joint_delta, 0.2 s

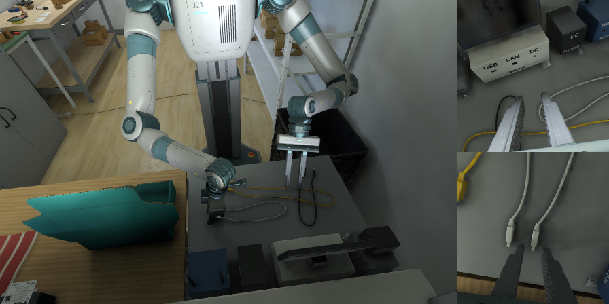R joints 49 12 -63 74 39 -102 -41, 635 -109 28, 0 -21 -98, 100 2 0, 28. L joints 28 39 -45 121 24 -77 40, 619 186 143, 62 -17 -77, -27 -96 0, 28. Torso joints 803. Base. Camera 1012 -55 788, -67 5 -74, 13 99 -5

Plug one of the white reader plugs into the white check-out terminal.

R492503498491493515501500 B500500500
